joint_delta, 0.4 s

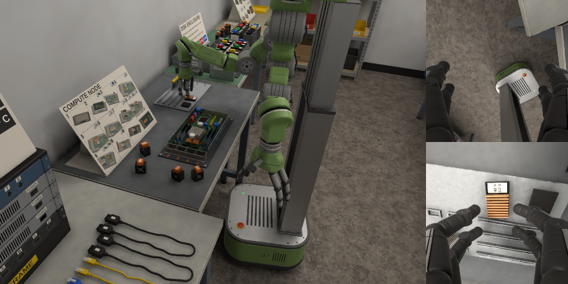R joints -2 3 25 80 122 139 41, 502 -205 53, -1 -9 -100, 7 99 -9, 45, tips 18 -30 147, 18 31 147, -18 31 147, -18 -31 146. L joints 85 -15 76 55 68 -157 127, 115 607 179, 0 0 -100, 81 -58 0, 126, tips 18 74 147, 18 -74 147, -18 -74 147, -18 74 147. Torso joints 757. Base. Camera 197 1362 863, 8 -81 -58, -99 -13 4

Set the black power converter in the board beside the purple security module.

R501508466500541445536499t500500500i500500500m500499500
